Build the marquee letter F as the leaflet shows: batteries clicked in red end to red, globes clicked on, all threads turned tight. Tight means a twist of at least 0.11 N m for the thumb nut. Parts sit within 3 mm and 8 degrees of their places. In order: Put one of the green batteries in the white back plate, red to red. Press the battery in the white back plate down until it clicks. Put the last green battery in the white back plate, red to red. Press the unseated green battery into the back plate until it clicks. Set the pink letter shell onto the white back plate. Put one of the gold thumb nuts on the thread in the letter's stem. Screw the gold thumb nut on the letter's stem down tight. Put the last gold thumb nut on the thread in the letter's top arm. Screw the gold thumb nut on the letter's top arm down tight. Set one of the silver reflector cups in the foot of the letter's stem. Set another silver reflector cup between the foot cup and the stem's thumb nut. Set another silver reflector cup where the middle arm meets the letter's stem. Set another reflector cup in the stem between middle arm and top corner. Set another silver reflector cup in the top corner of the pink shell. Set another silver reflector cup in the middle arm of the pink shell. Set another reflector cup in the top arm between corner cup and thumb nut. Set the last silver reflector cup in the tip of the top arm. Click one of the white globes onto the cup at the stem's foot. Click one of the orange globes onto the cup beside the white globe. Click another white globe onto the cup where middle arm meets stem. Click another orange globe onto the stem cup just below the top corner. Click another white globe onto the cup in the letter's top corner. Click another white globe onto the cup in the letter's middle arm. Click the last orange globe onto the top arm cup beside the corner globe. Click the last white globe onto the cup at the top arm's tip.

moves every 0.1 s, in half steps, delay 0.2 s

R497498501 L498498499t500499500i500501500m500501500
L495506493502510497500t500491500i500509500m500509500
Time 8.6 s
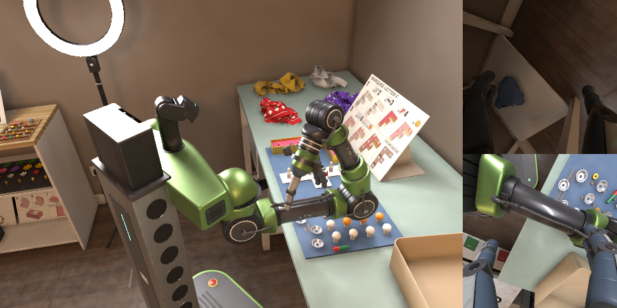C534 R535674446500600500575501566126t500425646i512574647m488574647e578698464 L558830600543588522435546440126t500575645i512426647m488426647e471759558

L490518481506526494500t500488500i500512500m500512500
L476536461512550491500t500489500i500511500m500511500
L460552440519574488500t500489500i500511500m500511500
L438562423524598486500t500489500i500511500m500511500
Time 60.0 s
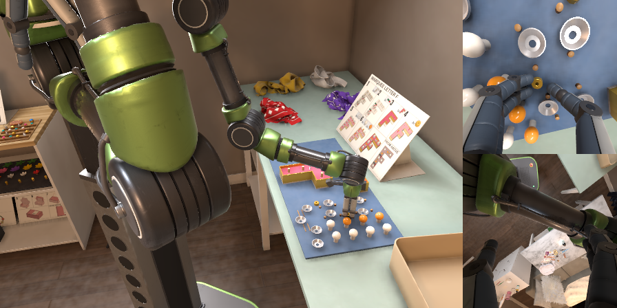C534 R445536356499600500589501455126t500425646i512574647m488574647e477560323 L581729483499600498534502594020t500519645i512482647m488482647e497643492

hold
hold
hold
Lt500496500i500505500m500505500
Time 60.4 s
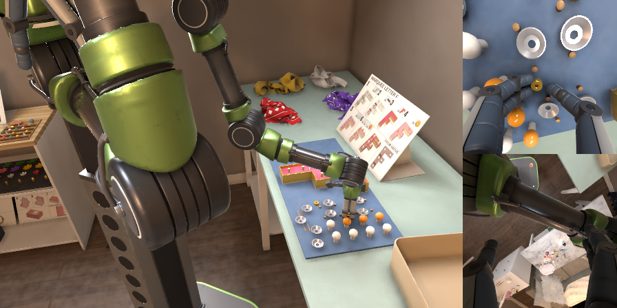C534 R445536356499600500589501455126t500425646i512574647m488574647e477560323 L581729483499600498534502594019t500519645i512482647m488482647e497643492

hold
Li500505500m500505500
Lt500495500i500505500m500505500
Lt500495500i500505500m500505500
Lt500495500i500505500m500506500
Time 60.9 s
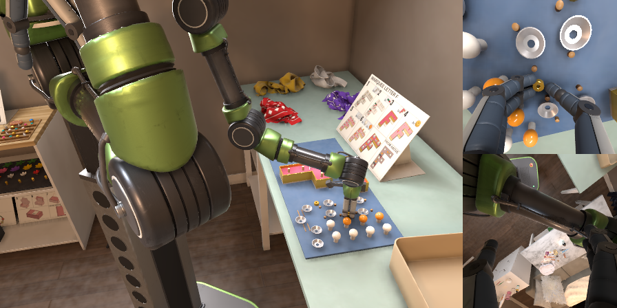C534 R445536356499600500589501455126t500425646i512574647m488574647e477560323 L581729483499600499534502594012t500517646i512487647m488487647e497643492

Lt500499500i500506500m500503500
Lt500496498i500502499m500502499
Lt500492497i500504498m500504498
Lt500490496i500504497m500505497
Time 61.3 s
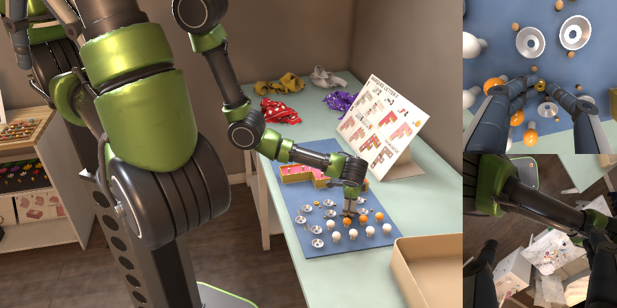C534 R445536356499600500589501455126t500425646i512574647m488574647e477560323 L581729483499600499534501594009t500516646i512491647m488490647e497643492

L497490501
L496466502i500505498m500505498
L489442524m500506498
L475430560i500506498
L461432597
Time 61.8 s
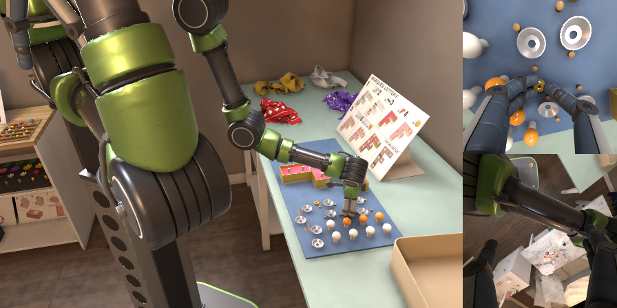C534 R445536356499600500589501455126t500425646i512574647m488574647e477560323 L581728483499600498534502594007t500514645i512490647m488490647e497643492

L447446629
L440460645
L438472653
L437482655
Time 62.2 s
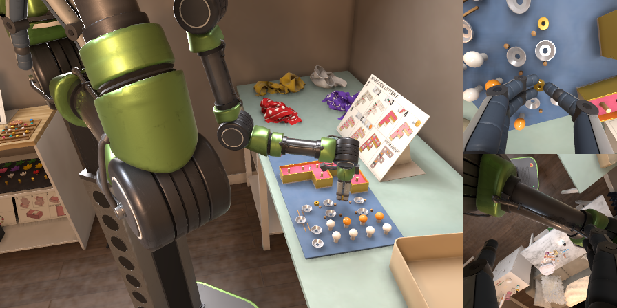C534 R445536356499600500589501455126t500425646i512574647m488574647e477560323 L575716498499600498534502594007t500514645i512490647m488490647e483646498

L438488656
L440494650
L444500638
L451506617
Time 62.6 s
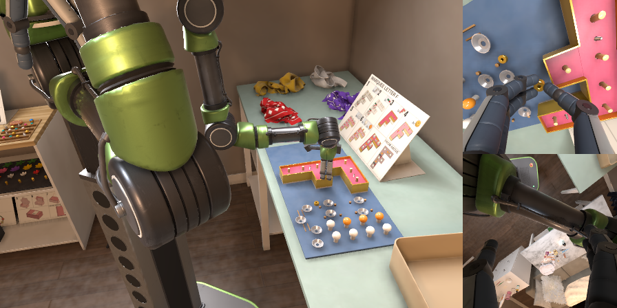C534 R445536356499600500589501455126t500425646i512574647m488574647e477560323 L566713523499600497534503594007t500514645i512490647m488490647e474646499

L464510588
L476510558
hold
hold
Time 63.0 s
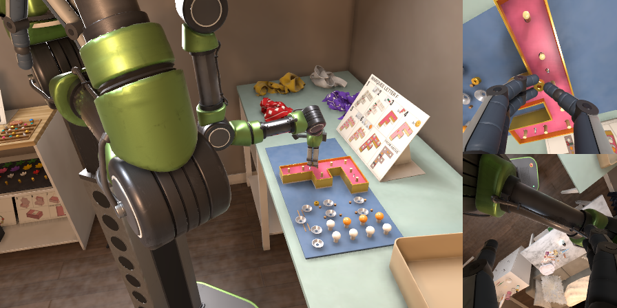C534 R445536356499600500589501455126t500425646i512574647m488574647e477560323 L559714541499600497534503594007t500514645i512490647m488490647e472646498

hold
hold
hold
L497510498
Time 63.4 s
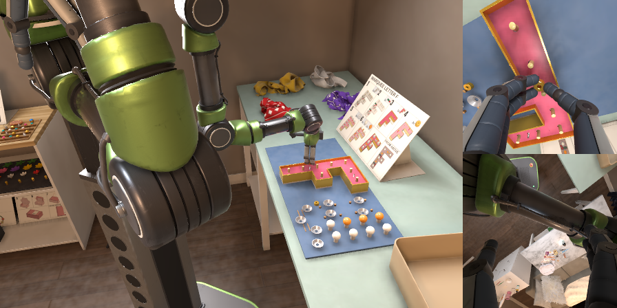C534 R445536356499600500589501455126t500425646i512574647m488574647e477560323 L558715544499600498534502594007t500514645i512490647m488490647e472646498

L495520497
L495526497
L497526498
L498522499
L500518500
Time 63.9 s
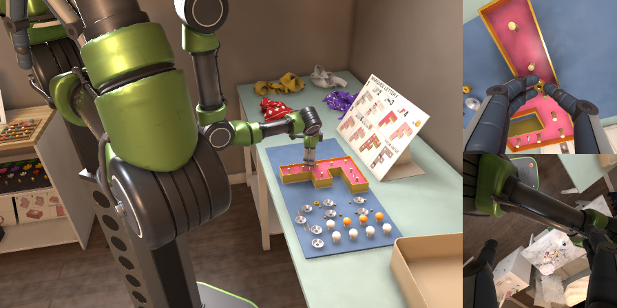C534 R445536356499600500589501455126t500425646i512574647m488574647e477560323 L557718543499600498534502594007t500514645i512490647m488490647e472646498

L499510502
hold
hold
Lt500494498i500507497m500507497
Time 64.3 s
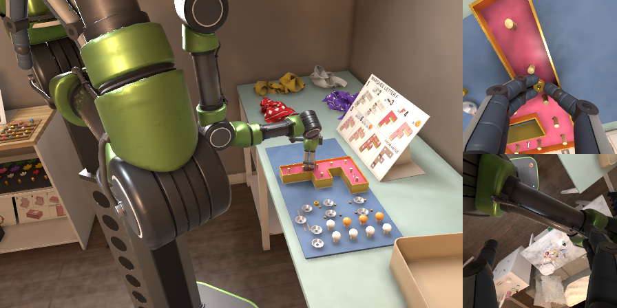C534 R445536356499600500589501455126t500425646i512574647m488574647e477560323 L557720543499600498534502594007t500514645i512490647m488490647e473646498

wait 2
L499496502t500497499i500503499m500503499
L499488502t500499500i500500501m500500501
L499478502t500501500i500498500m500498500
L499472502t500502500i500497500m500497500
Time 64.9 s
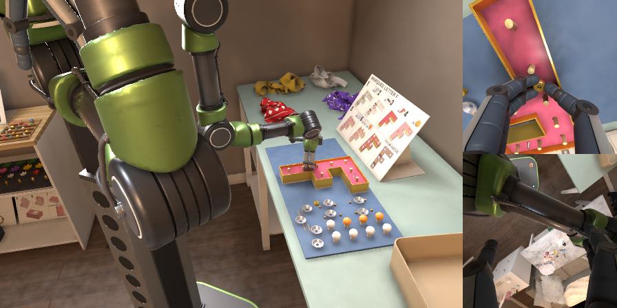C534 R445536356499600500589501455126t500425646i512574647m488574647e478560323 L557720543499600498534502594007t500514645i512490646m488491646e472646498

L497476501
L497486501t500501500i500496500m500496500
hold
hold
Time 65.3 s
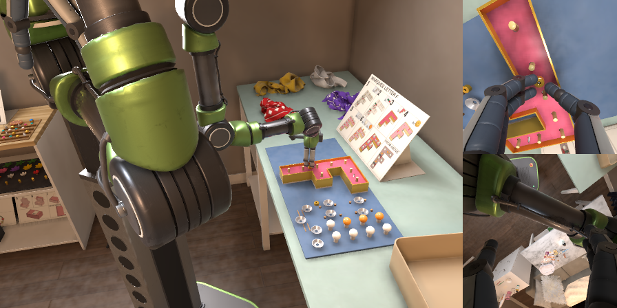C534 R445536356499600500589501455126t500425646i512574647m488574647e477560323 L557717543499600498534502594012t500516645i512487647m488487647e472646498

hold
hold
L499504502497468501500t500496500i500505500m500506500
L499508502496434500500
L499508502496398500500t500496500i500505500m500506500
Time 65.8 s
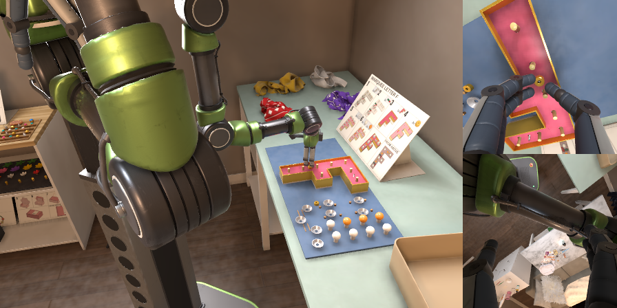C534 R445536356499600500589501455126t500425646i512574647m488574647e477560323 L557716543499600498534502594014t500516645i512485647m488485647e472646498

L498504503497376501500t500495500i500506500m500506500
L498500503497364501500i500506500m500506500
L498498503496358500500t500495500i500505499
L496498502493356496500t500495500
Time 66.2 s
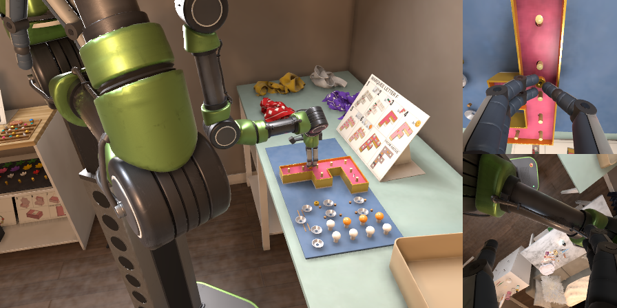C534 R445536356499600500589501455126t500425646i512574647m488574647e477560323 L557717543502600495480505598001t500510645i512492647m488493647e481646501

L495498501490356490500t500493497i500506497m500506497
L492500498489356482500t500494497i500505498
L494500499491358476500t500498499i500503500m500503499
L494498499494358474500i500502500m500501499
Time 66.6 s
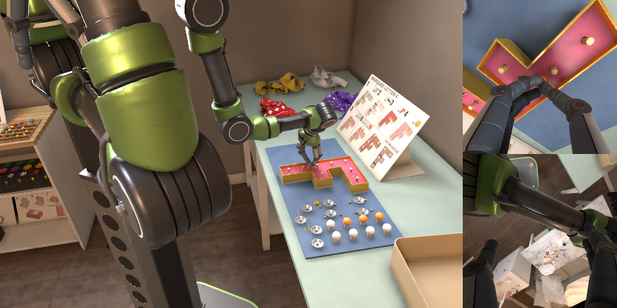C534 R445536356499600500589501455126t500425646i512574647m488574647e477560323 L557718543510599495416511553000t500505645i512496646m488497646e488645505

L495500497498358476500
L496500495501356487500m500502499
L498500496498356496500
L501500498491356508500
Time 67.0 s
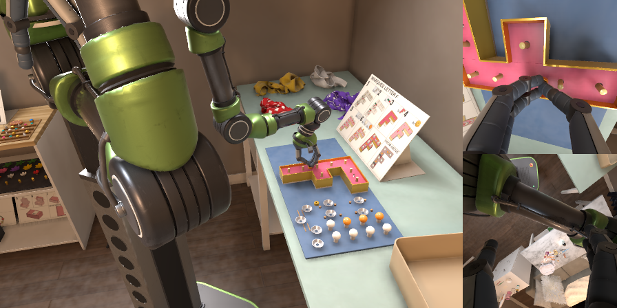C534 R445536356499600500589501455126t500425646i512574647m488574647e477560323 L557717543524597507406525477000t500506645i512497646m488497646e484646504

L502500501481356512500
L503498502474356513500
L501498503472356509500
L501498503475356504500
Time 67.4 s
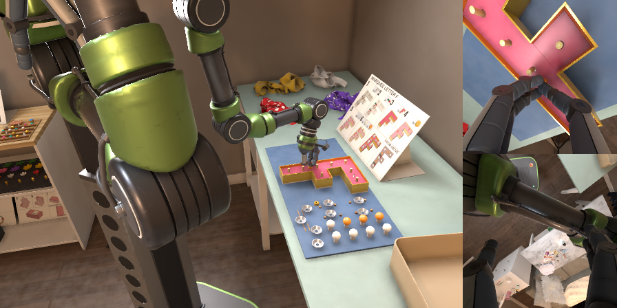C534 R445536356499600500589501455126t500425646i512574647m488574647e477560323 L557717542510598517451520415000t500506645i512497646m488497646e487645506

L499498502480356498500
L497498501487356495500
L497498501493356496500
L497500501496356495500
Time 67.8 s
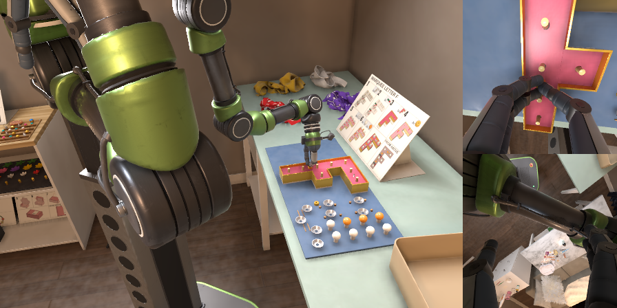C534 R445536356499600500589501455126t500425646i512574647m488574647e477560323 L558717543498600507529507404000t500506645i512497646m488497646e484646506

L500500500499356497500
L499500502501356498500
L501498503501358498500
L501498503502370497500
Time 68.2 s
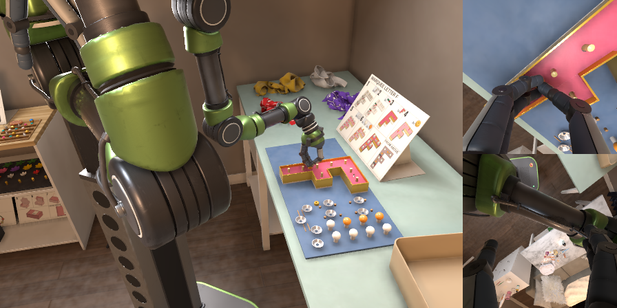C534 R445536356499600500589501455126t500425646i512574647m488574647e478560323 L558718543495600501589505455000t500506645i512497646m488497646e475646499

L501500503503388495500
L501508503505426496500
L501516503504466498500
L500518500502518501500
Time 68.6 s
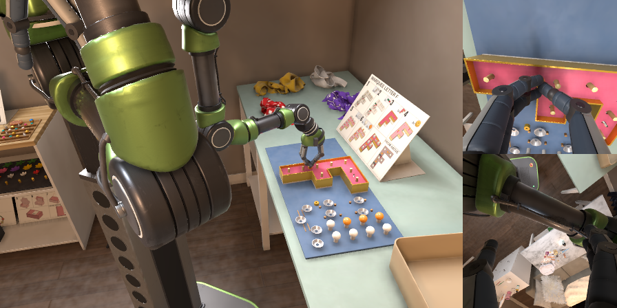C534 R445536356499600500589501455126t500425646i512574647m488574647e478560323 L558718543496600498597505524000t500506645i512497646m488497646e470646496

L497516501499560502500t500490495i500510496m500510496
L497516501499598502500t500481488i500517491m500517491
L497516501499624502500m500518491
L498514499500640500500t500484491i500514493m500513493
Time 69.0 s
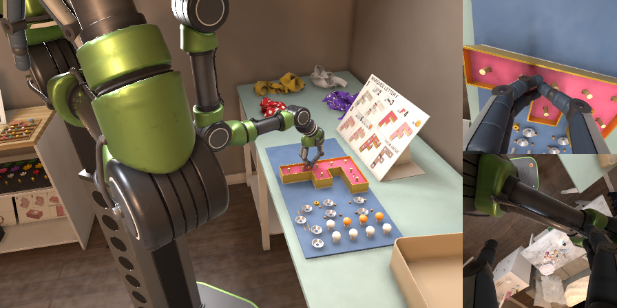C534 R444536355500600500589500455126t500425646i512574647m488574647e478560323 L558718543496600500599504515000t500504644i512498646m488498646e471646497

L501512498498648499500m500512494
L501512498498650499500t500484491m500513494
L499512497499652502500t500483490i500514493m500513493
L499512497502652504500t500482490i500515493m500514493
